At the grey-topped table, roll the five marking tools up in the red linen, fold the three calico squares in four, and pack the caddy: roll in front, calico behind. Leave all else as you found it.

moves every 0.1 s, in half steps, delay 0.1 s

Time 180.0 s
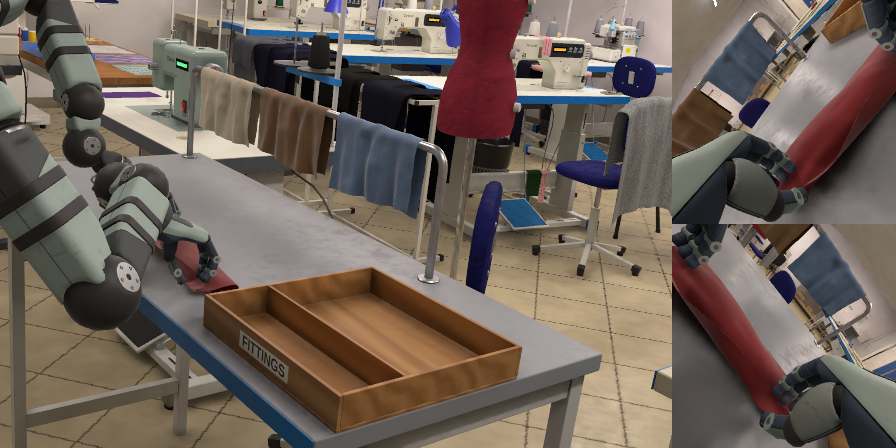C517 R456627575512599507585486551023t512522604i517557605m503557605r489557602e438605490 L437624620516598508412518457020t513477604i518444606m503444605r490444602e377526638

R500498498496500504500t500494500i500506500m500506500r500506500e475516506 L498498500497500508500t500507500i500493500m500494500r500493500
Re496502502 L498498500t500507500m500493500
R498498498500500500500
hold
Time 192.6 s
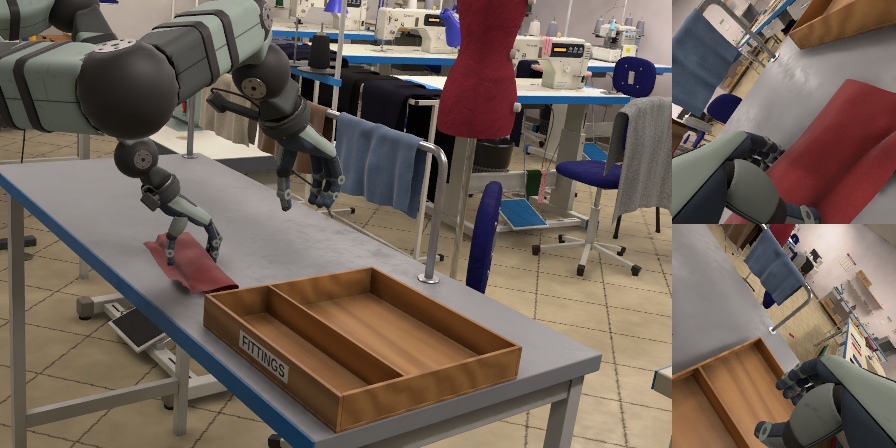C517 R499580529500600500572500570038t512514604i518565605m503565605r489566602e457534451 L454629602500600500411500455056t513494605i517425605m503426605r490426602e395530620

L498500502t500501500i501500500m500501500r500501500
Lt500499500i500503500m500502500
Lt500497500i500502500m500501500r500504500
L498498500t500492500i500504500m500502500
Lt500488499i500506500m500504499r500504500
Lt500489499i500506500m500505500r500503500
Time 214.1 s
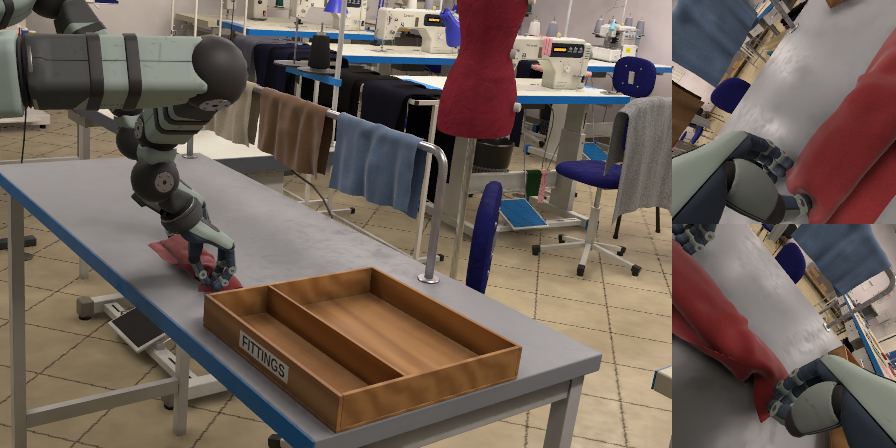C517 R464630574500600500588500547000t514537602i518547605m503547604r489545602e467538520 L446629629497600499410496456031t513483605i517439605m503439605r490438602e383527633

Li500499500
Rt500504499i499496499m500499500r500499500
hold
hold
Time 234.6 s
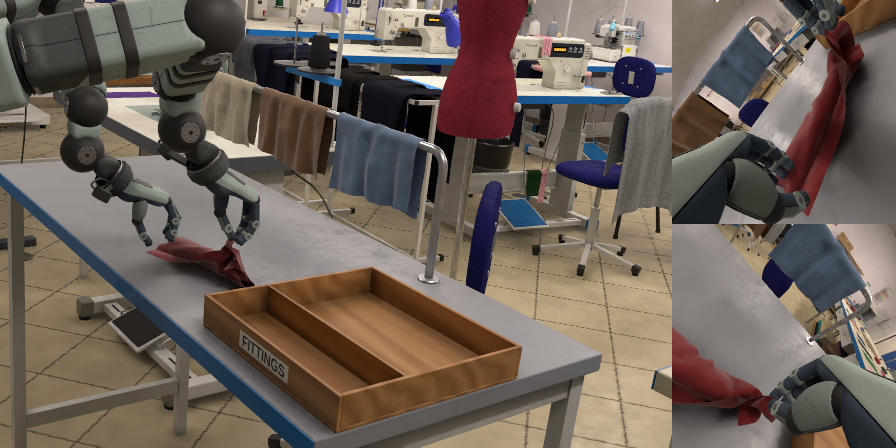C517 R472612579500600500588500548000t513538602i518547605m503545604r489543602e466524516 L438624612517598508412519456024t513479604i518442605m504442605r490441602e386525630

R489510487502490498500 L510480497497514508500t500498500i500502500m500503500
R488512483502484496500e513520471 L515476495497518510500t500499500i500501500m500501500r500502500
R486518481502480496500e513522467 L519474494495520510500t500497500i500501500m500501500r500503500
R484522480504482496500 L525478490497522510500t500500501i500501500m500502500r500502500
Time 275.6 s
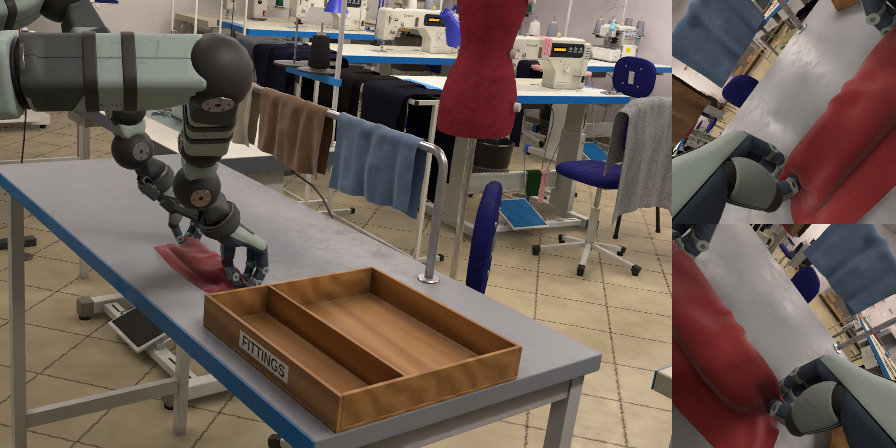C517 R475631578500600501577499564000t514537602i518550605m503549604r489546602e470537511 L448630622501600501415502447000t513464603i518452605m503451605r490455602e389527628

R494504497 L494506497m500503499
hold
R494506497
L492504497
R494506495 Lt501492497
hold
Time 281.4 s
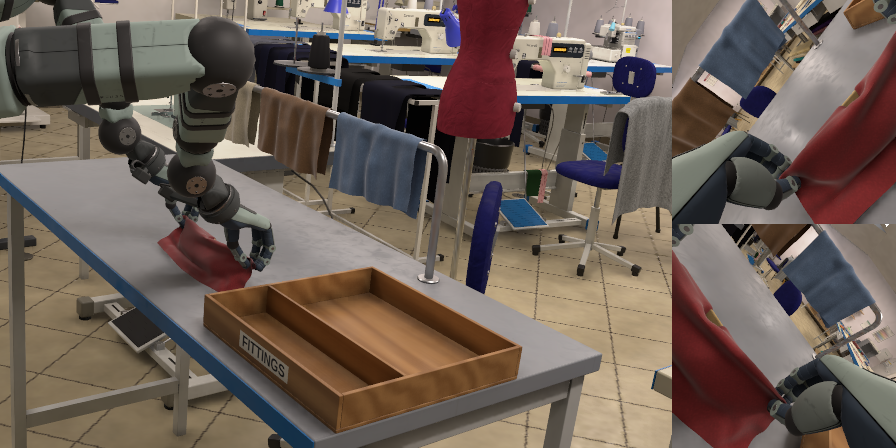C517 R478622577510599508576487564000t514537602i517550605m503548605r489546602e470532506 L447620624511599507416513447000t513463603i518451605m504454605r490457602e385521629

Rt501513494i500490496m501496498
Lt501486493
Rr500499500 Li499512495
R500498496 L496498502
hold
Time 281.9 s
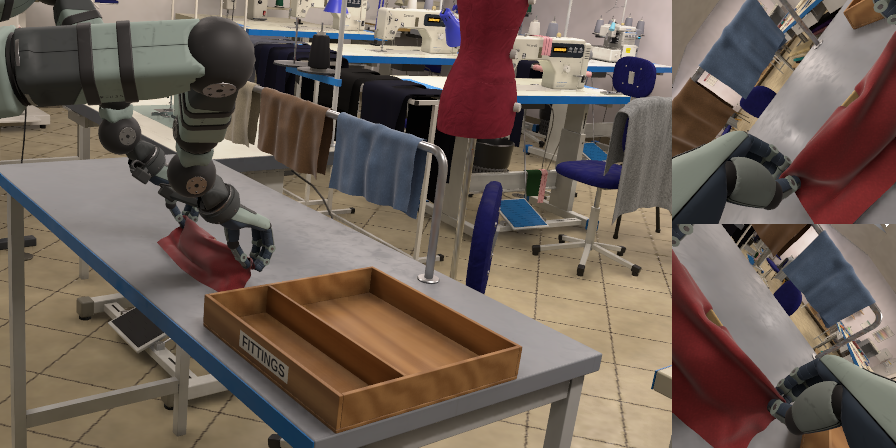C517 R478622577510599508576487564000t514538602i518550605m504548605r489545602e470532506 L447620624511599507416513447000t513463603i518451605m504454605r490457602e385521629

R500500496 L496500504
hold
R500498496 L494498503
hold
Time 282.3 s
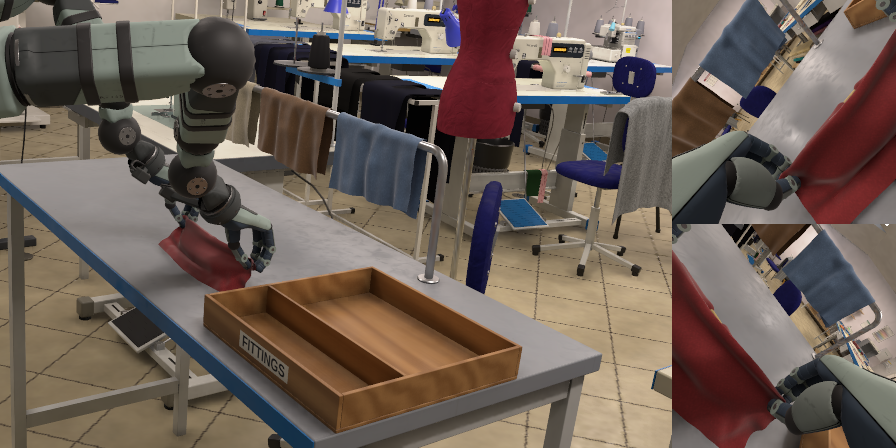C517 R479622576510599508576487564000t514538602i518550605m504548605r489545602e470531505 L446621624511599507416513447000t513463603i518451605m504454605r490457602e384521630

R498498496
R498500496 L496500504
R500500496
L494498503
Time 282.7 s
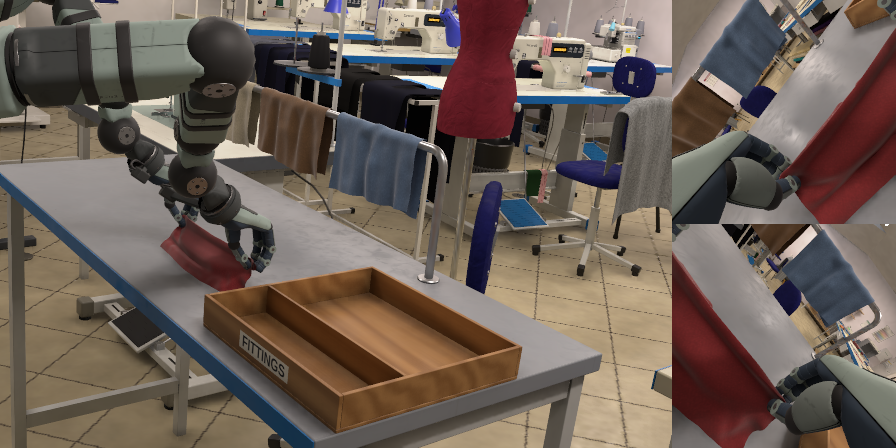C517 R479622576510599508576487564000t514538602i518550605m504548604r489545602e470531505 L446621625511599507416513447000t513463603i518451605m504454605r490457602e384521630

R501498494 L494498503
R501498494
L496500504
hold
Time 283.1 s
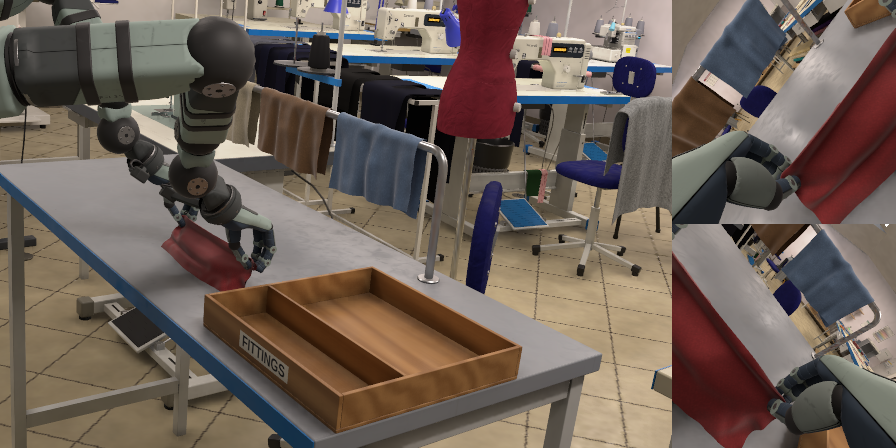C517 R479622576510599508576487564000t514538602i518550605m504548604r489545602e470531504 L446620625511599507416513447000t513463603i518451605m504454605r490457602e384520630

hold
L496498504
hold
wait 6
R500500498 L498498500
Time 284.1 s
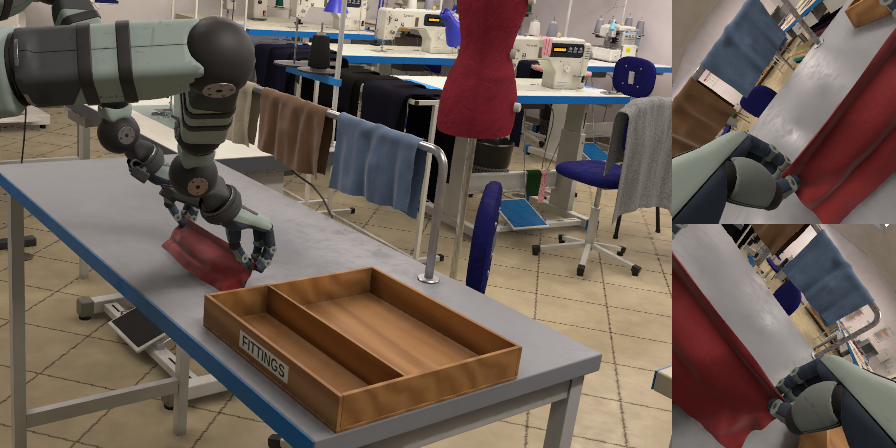C517 R479622576510599508576487564000t514538602i518550605m504548604r489545602e470531504 L446620625511599507416513447000t514463603i518451605m504454605r490457602e384520630

R498500502498500502500 L500500498
R493502507 L503500494500500502500
R493502511498500504500 L507502491497500506500
R495506514493500507500 L509506493495500510500
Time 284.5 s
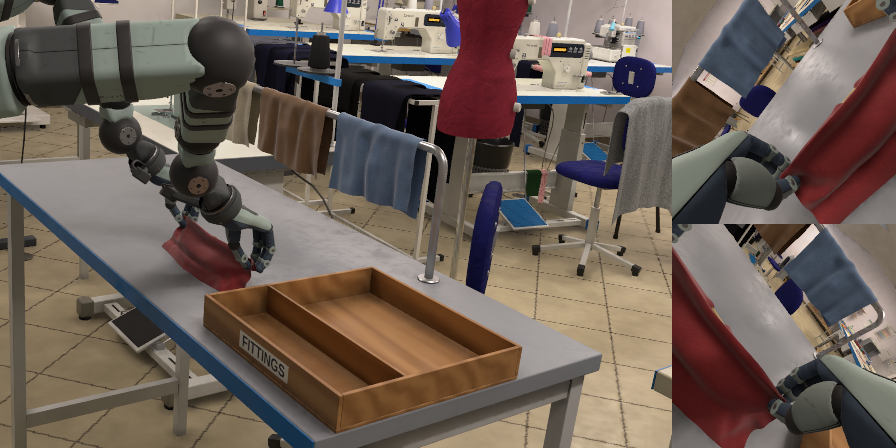C517 R478623577508599507576489564000t514538602i518550605m504548604r489545602e470532506 L447621624509599506416511447000t513463603i517451605m504454605r490457602e385521629

R499510510491500511500 L508512497493500511500
R501514508491500511500 L508512501493500511500
R503512506493500511500 L508512503493500509500
R505512507493500509500 L508512505493500509500
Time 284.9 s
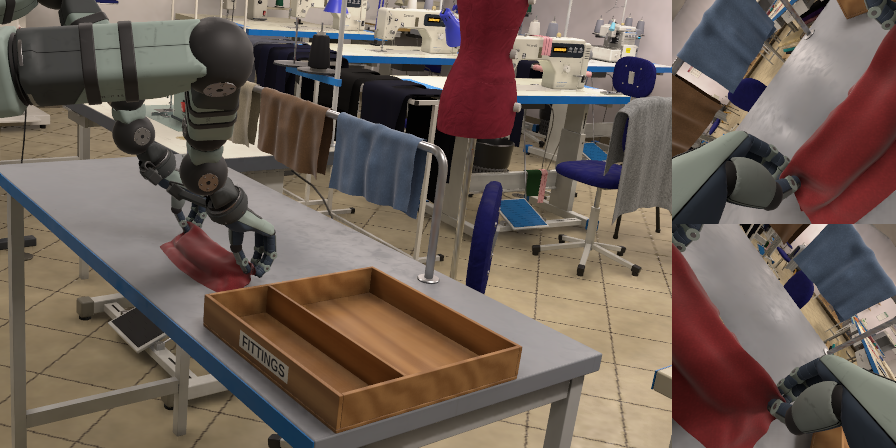C517 R479626579500600500576500564000t514538602i518550605m504548604r489545602e469532510 L449624624501600501415501447000t513463603i517451605m504454605r490457602e387522628

R505512507493500507500 L506512505495500508500
R505510507495500506500 L506510505495500506500
R504508504496500504500 L506510505498500504500
R502506502 L504506504498500504500
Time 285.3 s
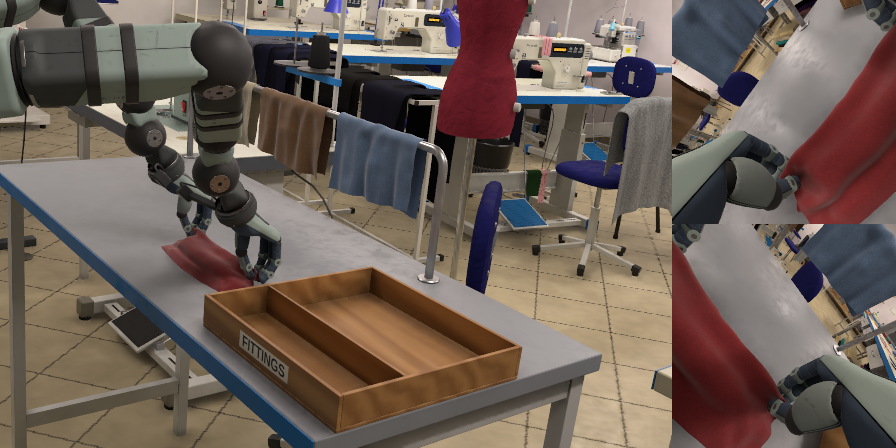C517 R480628580496600496576506564000t514538602i518550605m504548604r489545602e469534513 L451626625496600498416495447000t513463603i517451605m504454605r490457602e388525628

R502504502498500502500 L500504502
hold
hold
hold
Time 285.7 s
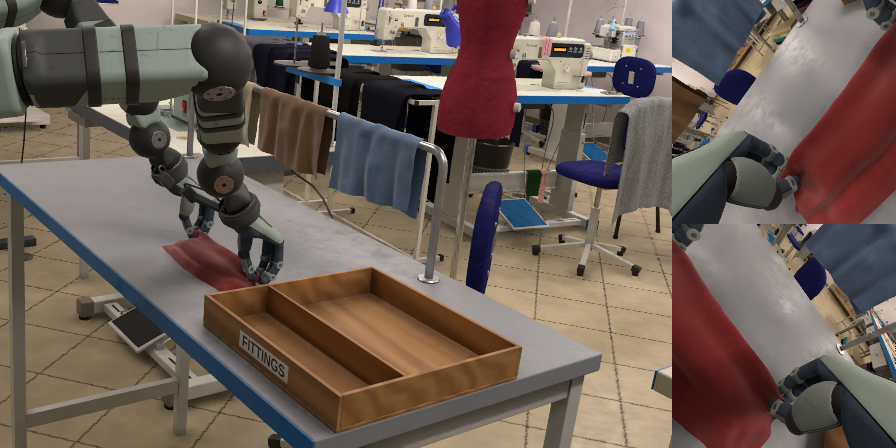C517 R481629581495600495576507564000t514538602i518550605m504548604r489545602e469534513 L451627625495600497416494447000t513463603i517451605m504454605r490457602e388525628

Lt501486494
Lt501488495i500510496
Rt501512495i499490497 Lt501489496i500510497m500503499
Rt500509496i499492497m500496499 L500498500t501491497i499508497m500502499
R500498500t500508497m500497499 Lt500498500i499505499m500501500r500497500
Rt500506498i500494498m500498499r500501500 L500498500t499508501i499499499m500496500r500492500
R500498500t500499500i500496499m500499500r500503500 L500498500t499506501i500501500m500499500r500495500
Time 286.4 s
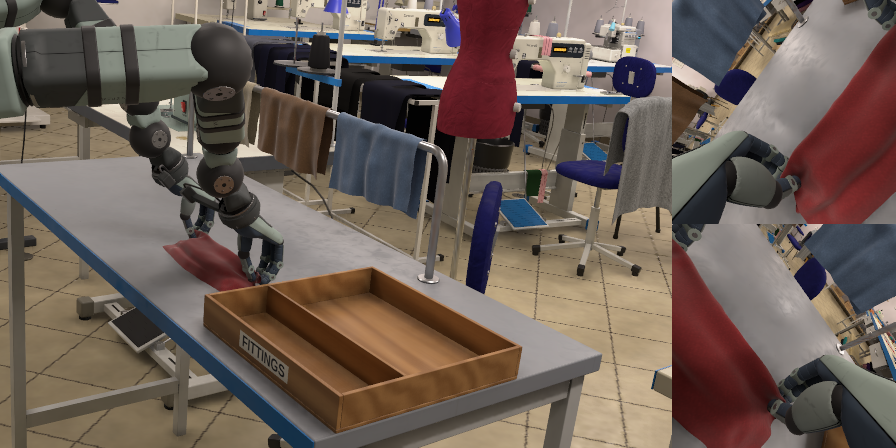C517 R481629581495600495576507564000t514537602i517550605m504548605r489545602e469534513 L451627626495600497416494447000t513463603i517451606m503454605r490456602e388525627

R500496502t499490501i500502500m500504500r500508500 L500498502t499510501i500497500m500495500r500494500
R502496502t499491502i500501501m500501501r500504500 L502498502t500505501i500498501m500499501r500499500
R502494502t499489502i500504501m499505501r500506500 L502494502t500505500i500496500m500496500r500496500
R500492500t500495501i500502500m500502500r500502500 L500492500t500501500i500498500m500499500r500499500
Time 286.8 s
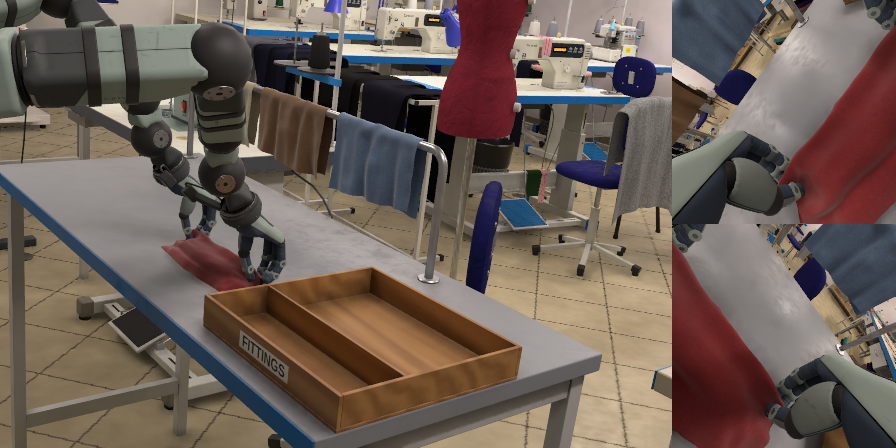C517 R482629581495600495576507564008t513530604i517551605m504550605r489550602e469534514 L452627626495600497416494447009t512472605i517450606m503450605r490450602e388525627

R500484500502500498500t500495501i500504500m500505500r500505500e503502494 L500484500500500498500t500503500i500497500m500496500r500496500
R500474500505500494500t500499500i500502500m500501500r500501500 L500474500502500496500t500501500i500499500m500499500r500499500
R496466498507500493500t500498500i500503500m500503500r500503500 L496466500505500492500t500504500i500497500m500496500r500496500
R490462495507500493500t500501500i501500500m500499500r500499500 L490462495505500492500t500501500i500499500m500499500r500499500
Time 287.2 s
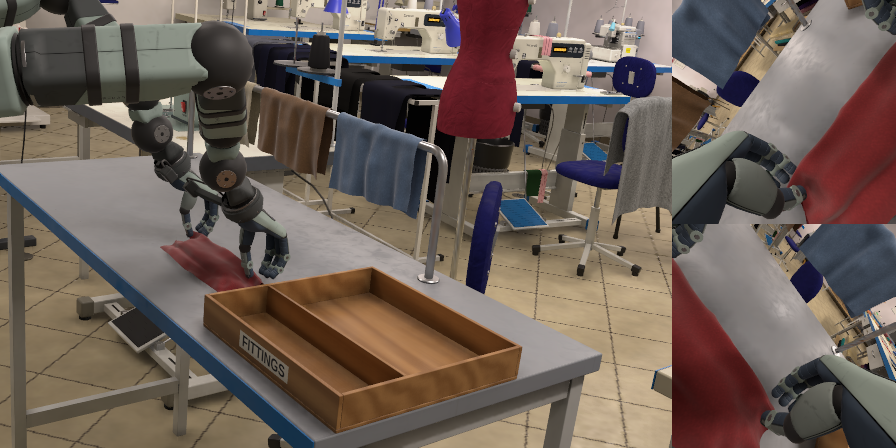C517 R482625581497600497576504564017t512525605i517554606m504554605r489554602e469532511 L452623626497600498415496447014t512474604i517447606m503447605r490447602e387522628

R481470490505500494500t500497500i500503500m500503500r500503500 L483468488503500494500t500503500i500497500m500496500r500496500
R471484483t500499500i500501500m500501500r500501500 L474482477502500496500t500501500i500499500m500499500r500499500
R464494478t500496500i500503500m500504500r500504500 L468492473t500504500i500496500m500496500r500496500e491494505
R462496476t500500499i500499500m500499500r500500499 L466496473t500501500i500499500m500500501r500500499e493496505
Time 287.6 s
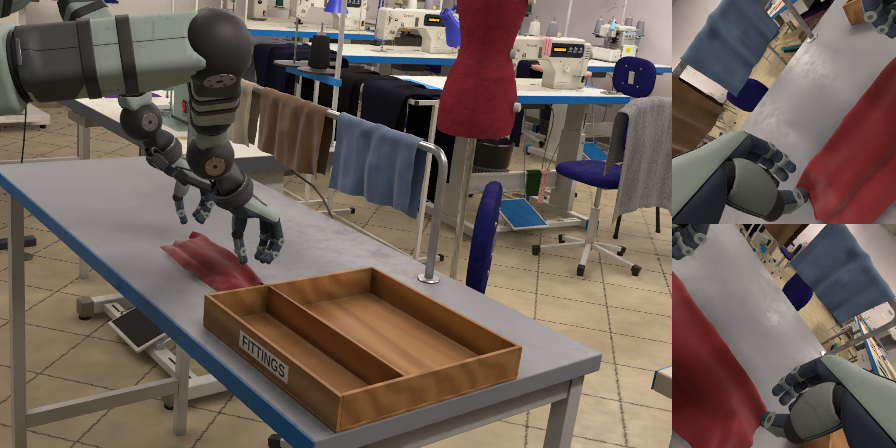C517 R478620579500600500576500565020t512523605i518556605m503556605r489556602e469529508 L448618623501600500415501447019t512476604i517445606m503444605r490444602e385518628

R464500476502500498500t500497500i500502500m500503500r500503500 L466500475500500498500t500503500i500497500m500497500r500497500
R464506476t500499500i500500499m499500500r501500500 L466506475t501500500i500500499m500500499r500499500
R466510479t500498500i500502500m500502500r500502500 L470510479t500502500i500499500m500499500r500498500
R472512481i500501500 L475510484t500501500m500499500
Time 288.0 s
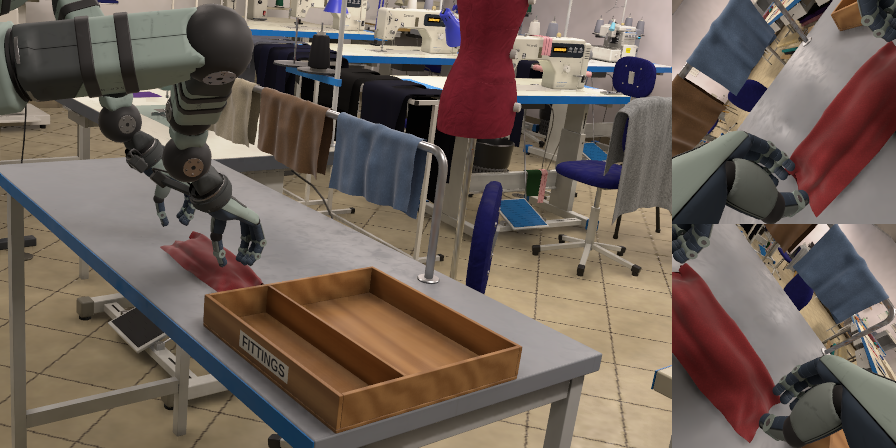C517 R470620574501600501576498565023t512521604i518557605m503557605r490558602e469528507 L442618617502600500415502447023t513479604i517443605m503443605r490442602e384517628

R477512484 L481510486
R481508486 L485508489
R485506490 L487506491
R487504493 L489504493
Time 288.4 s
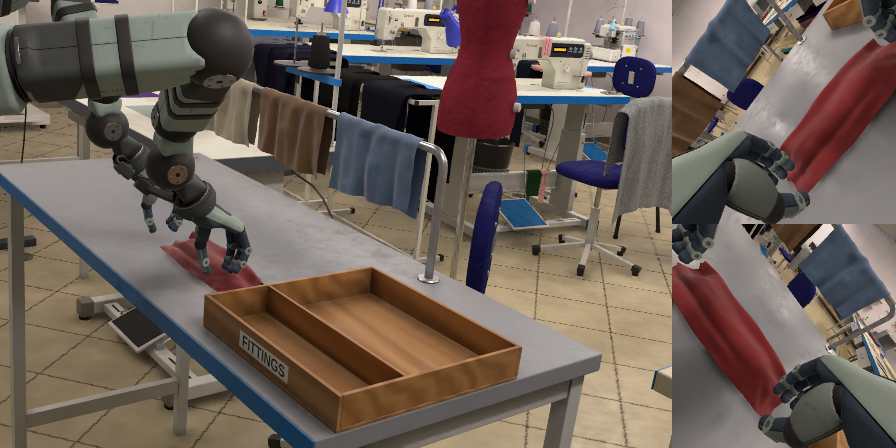C517 R466623571501600501576499565025t512521604i518558605m503558605r489559602e469529507 L438621615501600501415502447025t512479604i518442606m503442605r490441602e385518628

R490502495 L492502497
hold
hold
R500496502 L500496500500506500500m500501500r500501500
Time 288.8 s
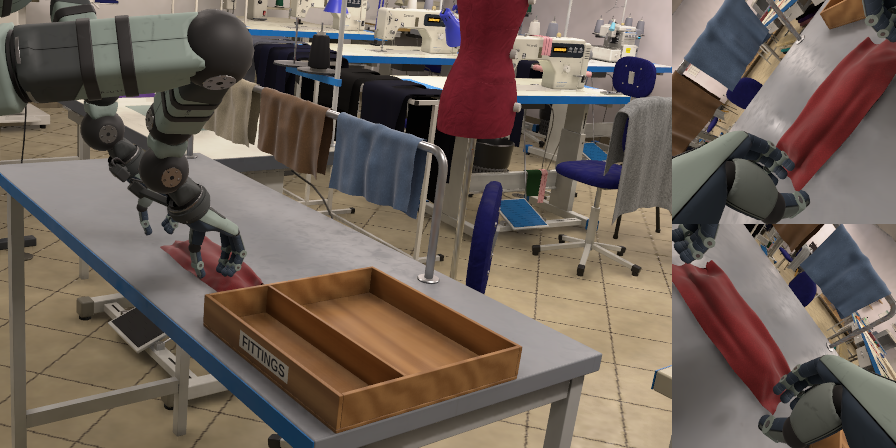C517 R465623570501600501576499565025t512521604i518558605m503558605r489559602e469530508 L437621615501600501415501447025t512479604i518442606m503442605r490441602e385518628

R499494506498500500500 L502494504500510500500t500499500i500501500
R499490508 L503492508500514500500
R499486510500498500500e500500500 L507490511500518500500t500498500i500502500m500501500
R501484514500496500500 L509488513500524502500t500496500i500503500r500501500
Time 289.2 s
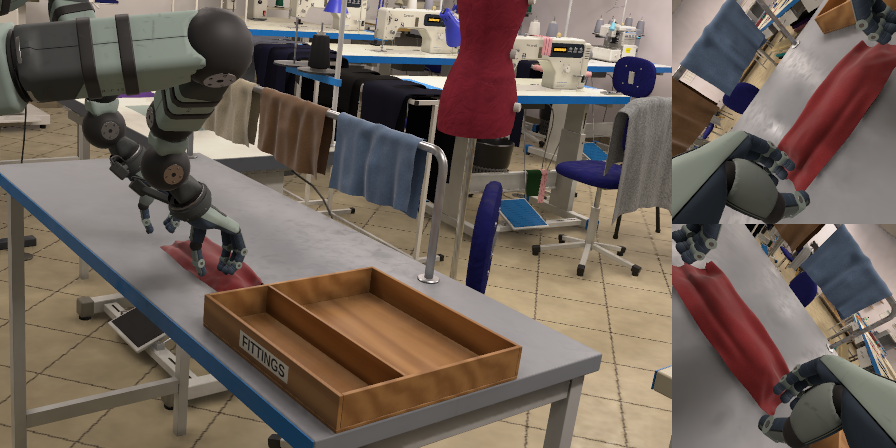C517 R465622571501600500576499565025t512521604i518558605m503558605r489559602e469529508 L438620616501600501411501454023t513479604i517443605m503442605r490442602e382517630

R501486514 L511486513500530502500t501491498i500505499m500503499r500502500
R500486518498498502500 L513486515500532500500t500500499i500501500m500500501
R500488520498498502500 L513488515500532500500t500496499i500504499m500502500r500502500
R500492522500496500500 L513490513500530500500t499503501i500499500m500500501r500500501
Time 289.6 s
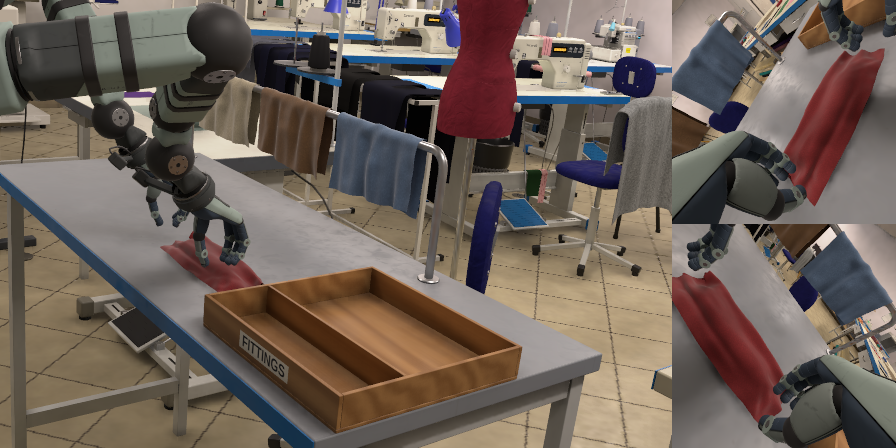C517 R466619575500600499575500566025t512521604i518558605m503558605r489559602e468527510 L441618619500600501403500475016t513474603i517446605m503444605r490444602e376516634

R500494524 L513492511500530500500t500501501i500501500m500501500r500501500
R501494532500498500500 L509494507498524500500t501494499i500504499m500503499r500501500
R500494540500496500500 L505496507498516500500t500501500i500499500m500501499r500502500
R500496546500496500500 L504498504500514498500t500496499i500502499m500502499
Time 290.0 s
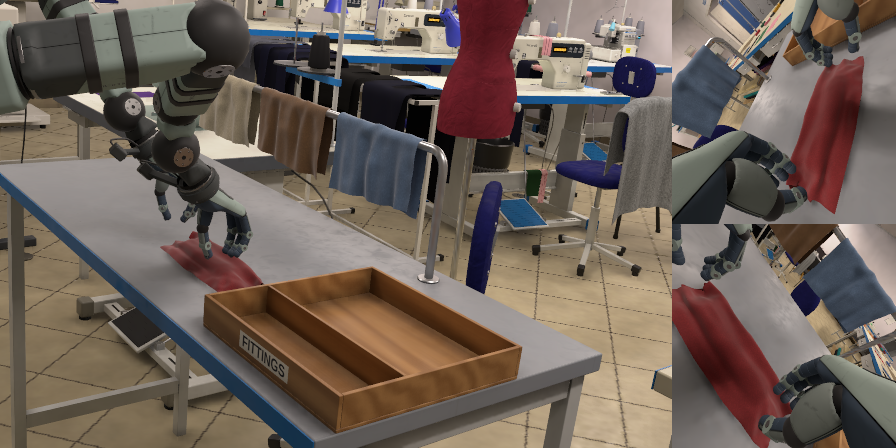C517 R467618581500600499573501568025t512521604i518558605m503558605r489559602e467527515 L444616621500600500400500494012t513472604i517449605m503446605r490445602e374516637

R500496544500496500500 L506498505500514498500t499503501i500498501m500501500
R499498536500496500500 L508498505500520500500t500498500i500501500r500501500
R499498530i500501500 L511496507500526500500t500502501i500498501m500500501r500502500
R499500530502496500500 L516498506500530500500t500499500i500501500
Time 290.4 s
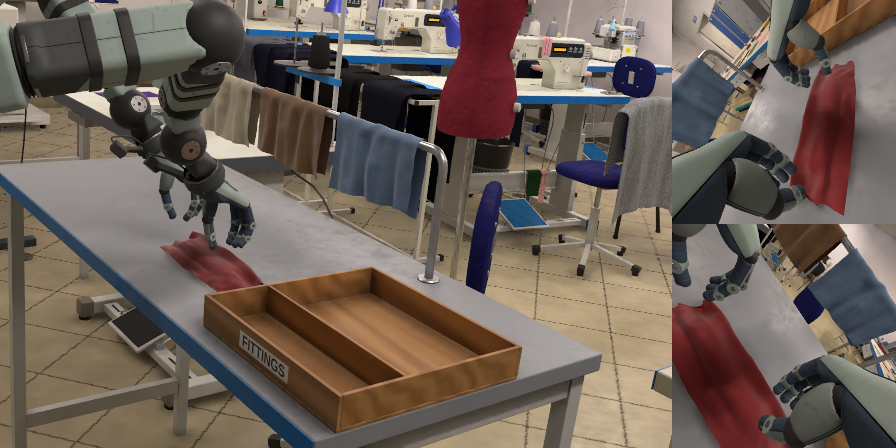C517 R467618590500600499571501570025t512521604i518558605m503558605r489559602e465528522 L445616623500600500400500508013t513473604i517448605m503447605r490446602e373517637

R499504532 L518498504500530500500t501493498i500504499m500502499
R499508532500496500500 L516500502500528500500t500499500i501500500m500501500
R497510532500496500500t500499500m500501500 L512502501500524500500t500495499i500502499m500502499r500501500
R497510528500496500500e494522520 L510502501500520500500t499503502i500499501m500500501
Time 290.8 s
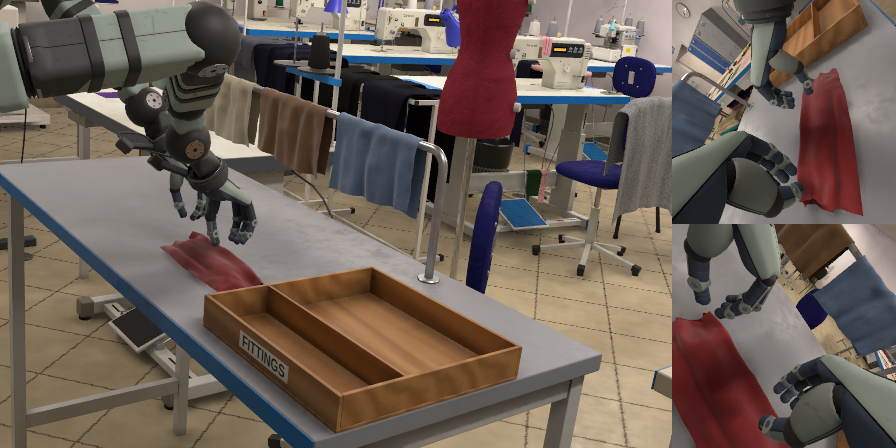C517 R467620598500600499569501572025t512521604i518559605m503558605r489559602e463530527 L449616624500600500404500529008t513470603i518449605m503448605r490448602e375519637

R498508524500496498500 L508500499500516498500t500499500m500501500
R498506518 L506500499500512498500t501494498i500504499m500502499
R499502512502498500500 L504500498500508500500t500502500i500501500m500501500
R497502506 Li500499500
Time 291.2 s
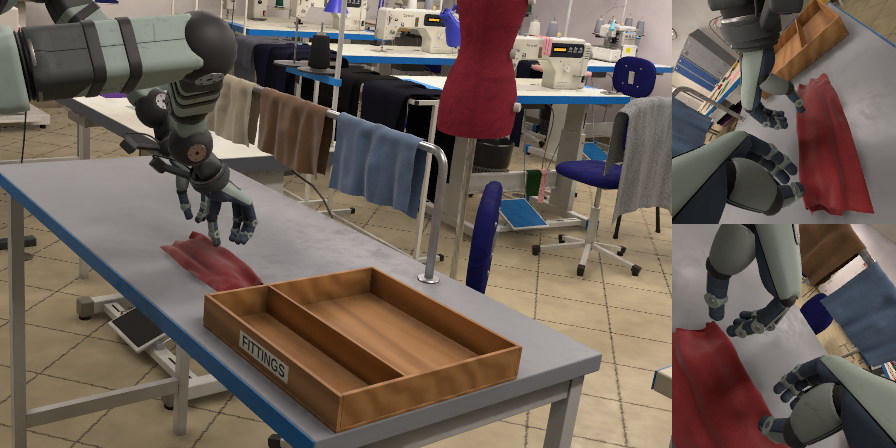C517 R467621603500600499567500574027t512520604i518559605m503559605r489559602e462532530 L451617624500600500408500539004t513467603i518451605m503449605r490449602e377521636

R498500500 L500498496500502500500
hold
L498498498
hold
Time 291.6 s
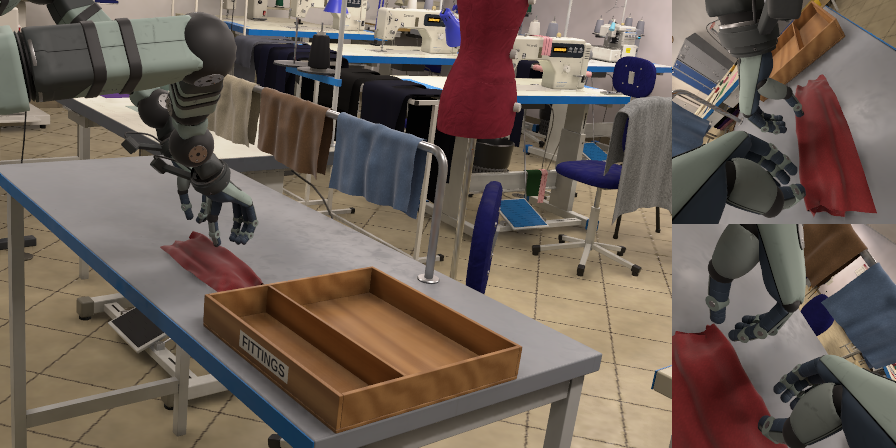C517 R467622604500600500567500574027t512520604i518559605m503559605r489559602e462533530 L451617624500600500409500541011t513472604i518449605m503449605r490449602e377521636

hold
R498500498
R498504498
R498508498
R498510498
R500510498
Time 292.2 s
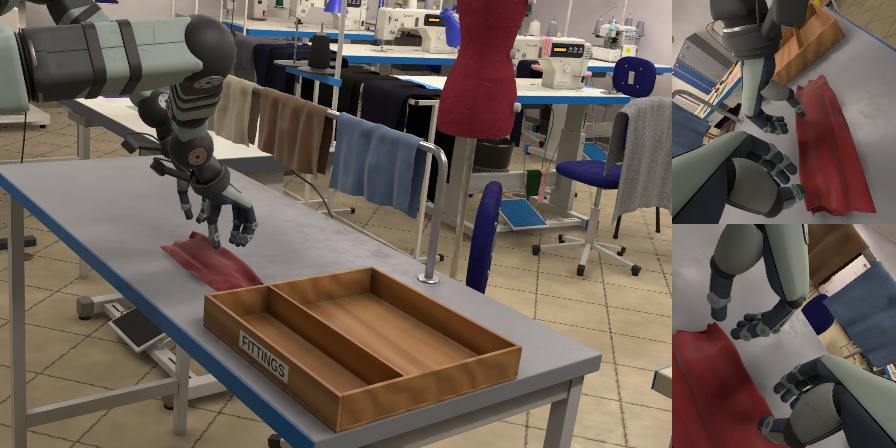C517 R467623604500600500567500574027t512520604i518559605m503559605r489559602e462534530 L451617624500600500409500541011t513472604i518449605m503449605r490449602e377521636

R500508498
R500508500
R498508500
R498510498
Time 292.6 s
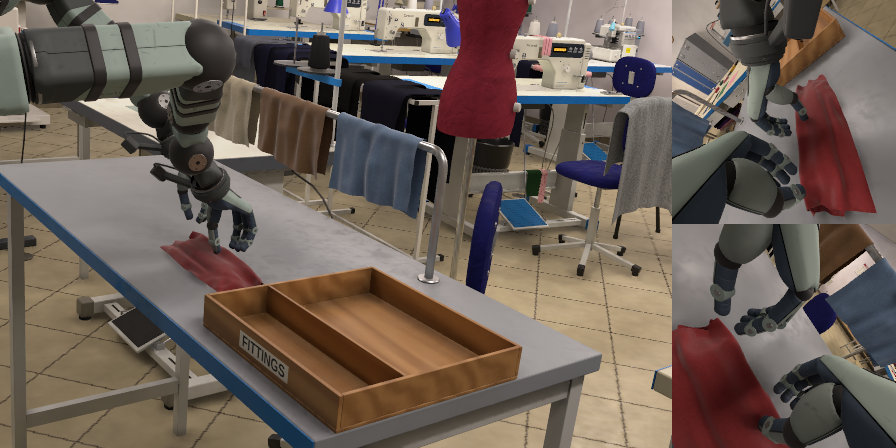C517 R467625604500600500567500574027t512520604i518559605m503559605r489559602e462535531 L451617624500600500409500541011t513472604i518449605m503449605r490449602e377521636

R498510498
R498506498
hold
hold
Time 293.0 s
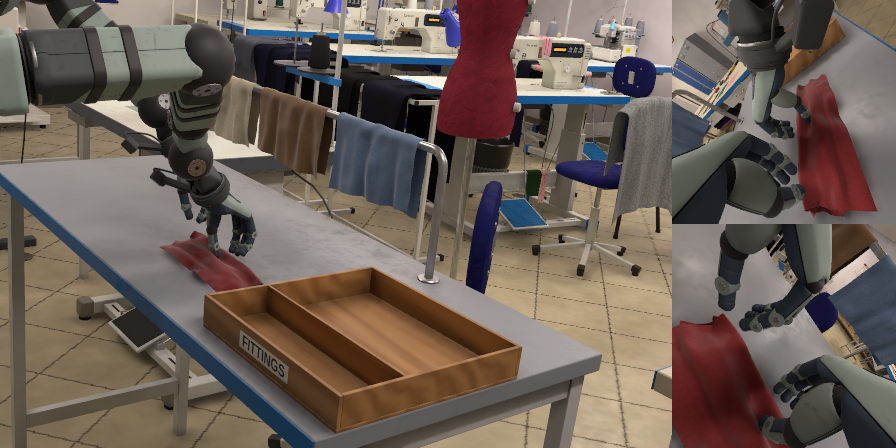C517 R467627604500600500567500574026t512520604i518559605m503559605r489559602e462536531 L451617624500600500409500541011t513472604i518449605m503449605r490449602e377521636

hold
Rt501500501
R500500498
R500500496
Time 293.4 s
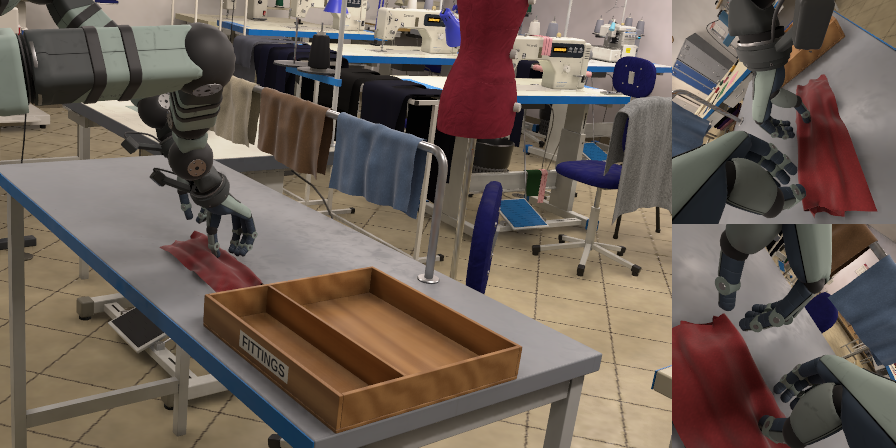C517 R467627604500600500567500574026t513520605i518559605m503559605r489559602e462536531 L451617624500600500409500541011t513472604i518449605m503449605r490449602e377521636

hold
Rt500499500
hold
hold
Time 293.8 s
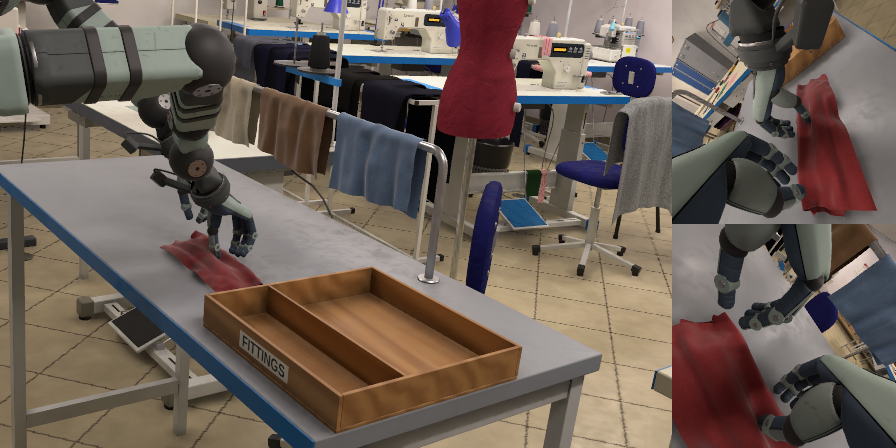C517 R467627603500600500567500574026t513520605i518559605m503559605r489559602e462536531 L451617624500600500409500541011t513472604i518449605m503449605r490449602e377521636

hold
Rt500501500i500499500m500498500r500499500
hold
Rt500502500
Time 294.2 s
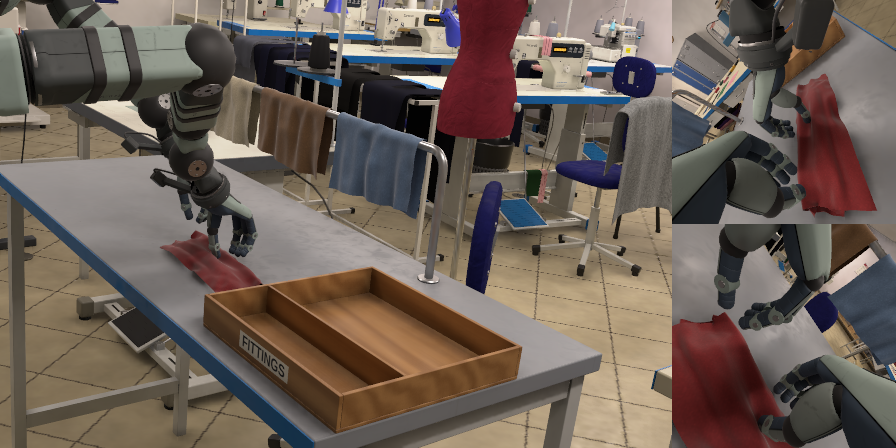C517 R467627603500600500567500574025t513521605i518558605m503558605r489558602e462536531 L451617624500600500409500541011t513472604i518449605m503449605r490449602e377521636

Rt500503499i500499500r500497500
Rt500508498i500497499m500498499r500494500
R500498500t500502500i500497500m500497500r500498500
Rt500502500i500499500m500499500r500497500
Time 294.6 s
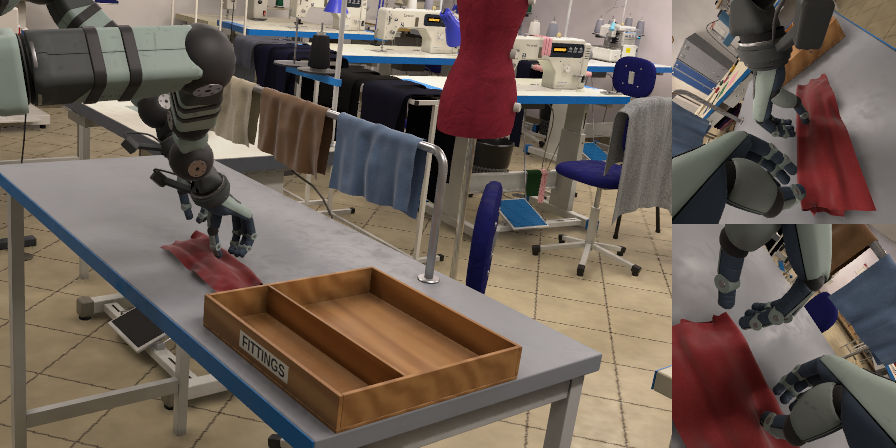C517 R467627603500600500567500574017t513526604i518556605m503556605r489554602e462536531 L451617624500600500409500541011t513472604i518449605m503449605r490449602e377521636

Rt500504499i500498500m500498500r500498500
Rt500501500i500499500m500498500r500499500
Rm500499500r500499500
Rt500503500i500498500m500499500r500497500
Rt501508498i500495499m500498499
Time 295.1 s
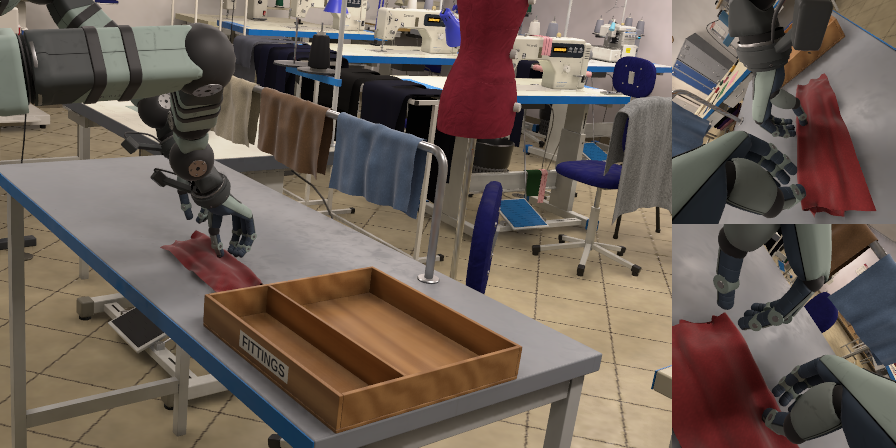C517 R467627604500600500567500574015t513527604i518554605m504554605r489553602e462536531 L451617624500600500409500541011t513472604i518449605m503449605r490449602e377521636

Rm500497499r500497500
Rt500507498i500496499m500497499r500498500
Rr500498500
Ri500498500m500498500
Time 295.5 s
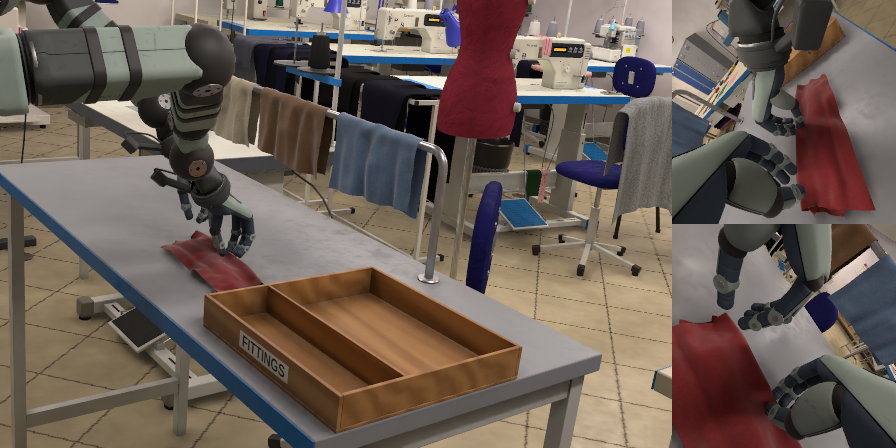C517 R467627604500600500567500574003t514535602i518550604m504551604r489549602e462536531 L451617624500600500409500541011t513472604i518449605m503449605r490449602e377521636

hold
Rt500501500i500498500r500499500
Rt500502500m500499500r500498500
Rm500499500
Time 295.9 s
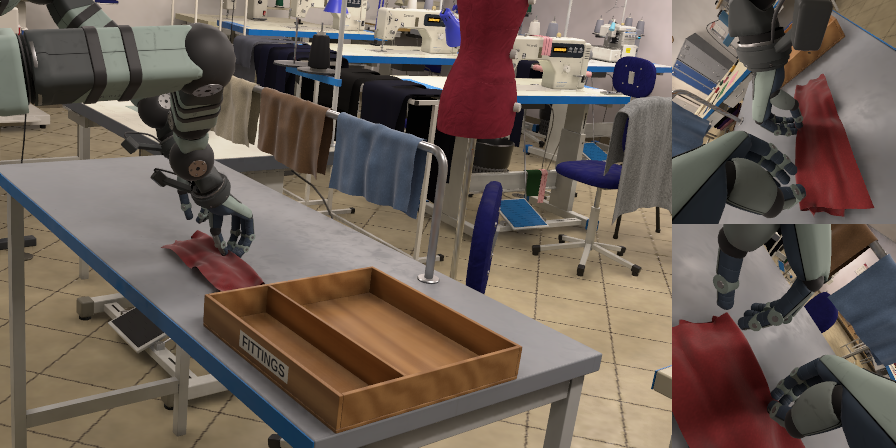C517 R467627604500600500567500574000t513536602i518548604m504549604r489547602e462536531 L451617624500600500409500541011t513472604i518449605m503449605r490449602e377521636

Ri500498500m500498500
Rt500502499i500497499r500499500
R500498500t500503499m500498500r500499500
Rr500498500
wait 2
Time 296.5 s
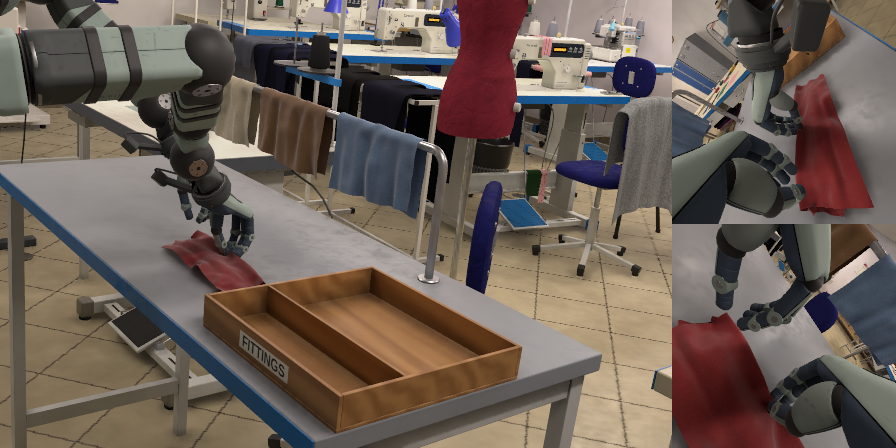C517 R467627604500600500567500574000t513537602i518548604m504547605r489544602e462536531 L451617624500600500409500541011t513472604i518449605m503449605r490449602e377521636

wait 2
R498496498
R500494498
R500488498
R500486500
